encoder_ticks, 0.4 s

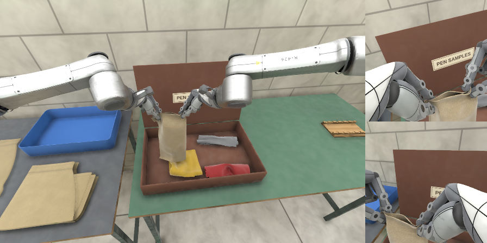R joints 91 65 -92 113 -123 32 -76, 601 -70 1109, 1 59 -81, 100 0 1, 0, tips 17 40 135, 26 53 135, 7 53 135, -11 47 60. L joints 75 53 -64 111 -123 63 -94, 603 30 1108, 1 -41 -91, -100 1 -1, 0, tips 17 -41 134, 27 -54 136, 4 -52 135, -11 -47 60. Torso joints 806. Base. Camera 135 -10 1511, 72 -9 -69, -12 -99 0
3086,2791,996,3339,645,2414,1179,0,17,40,135,26,53,135,7,53,135,-11,47,60,2897,2656,1323,3309,650,2766,982,0,17,-41,134,27,-54,136,4,-52,135,-11,-47,60,806,0,0,2048

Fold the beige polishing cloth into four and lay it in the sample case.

3033,2764,1016,3289,562,2391,1188,0,19,60,128,23,44,132,6,45,131,-11,46,60,2871,2632,1309,3266,576,2722,974,0,20,-64,126,23,-42,131,5,-43,130,-11,-47,60,806,0,0,2048
